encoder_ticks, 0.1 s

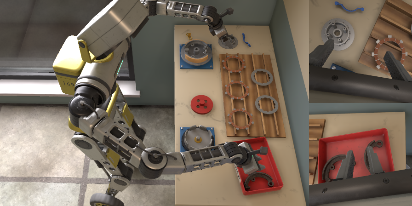R joints 80 24 -95 56 -98 36 7, 697 -128 123, 59 31 -74, 47 -88 0, 27. L joints 8 64 -4 95 -133 70 35, 474 523 111, 47 24 -85, 45 -90 0, 104. Torso joints 455. Base. Camera 483 -820 1435, -16 54 -82, 97 25 -2
2960,2325,972,2685,935,2457,2131,27,2141,2775,2004,3134,532,2849,2448,104,455,0,0,2048

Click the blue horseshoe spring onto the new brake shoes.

2959,2325,973,2684,936,2457,2129,27,2225,2722,1956,2995,470,2742,2385,104,455,0,0,2048
